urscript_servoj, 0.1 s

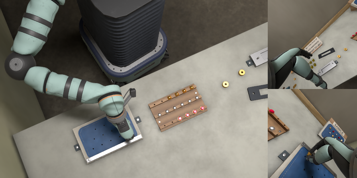R joints 53 70 -51 104 66 -76 83, 561 -314 45, 0 0 -100, 99 -16 0, 2, tips 13 29 104, 14 50 105, 6 38 53. L joints 77 82 -37 118 112 -107 88, 494 264 295, 0 0 -100, -100 0 0, 81, tips 13 10 103, 18 -89 104, 3 -90 105. Torso joints 219. Base. Camera 702 -375 1265, -21 13 -97, 54 84 0
servoj([0.9196, 1.2204, -0.8831, 1.8216, 1.1555, -1.3178, 1.4536]) # right
rq_move(248) # right
set_thumb([0.013, 0.029, 0.104]) # right
set_index([0.014, 0.050, 0.105]) # right
set_middle([0.006, 0.038, 0.053]) # right
servoj([1.3474, 1.4286, -0.6499, 2.0580, 1.9497, -1.8695, 1.5365]) # left
rq_move(0) # left
set_thumb([0.013, 0.010, 0.103]) # left
set_index([0.018, -0.089, 0.104]) # left
set_middle([0.003, -0.090, 0.105]) # left
set_torso([0.219])
set_base([0.000, 0.000, 0.0000])

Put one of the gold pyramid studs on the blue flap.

servoj([0.9161, 1.2161, -0.8850, 1.8189, 1.1470, -1.3147, 1.4549]) # right
rq_move(255) # right
set_thumb([0.013, 0.039, 0.102]) # right
set_index([0.015, 0.041, 0.102]) # right
set_middle([0.006, 0.038, 0.052]) # right
set_base([0.000, 0.000, 0.0001])
